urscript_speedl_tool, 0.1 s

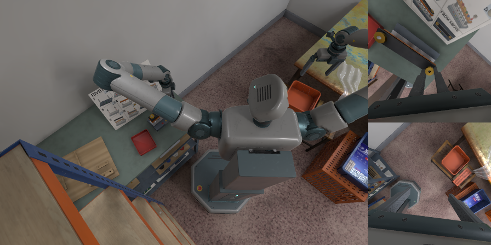R 712 940 730, 0 100 0, 100 0 -3, 128. L -106 1118 682, 14 99 -1, 4 0 100, 27. Base. Camera 1253, -3 91 42, 100 3 0

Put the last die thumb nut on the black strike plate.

speedl(in_tool([0.000, 0.000, 0.000, 0.00, 0.00, 0.00]), a=5) # right
rq_move(0) # right
speedl(in_tool([0.003, 0.001, 0.013, 0.00, 0.00, 0.00]), a=5) # left
rq_move(254) # left
set_base([0.000, 0.000, 0.00])
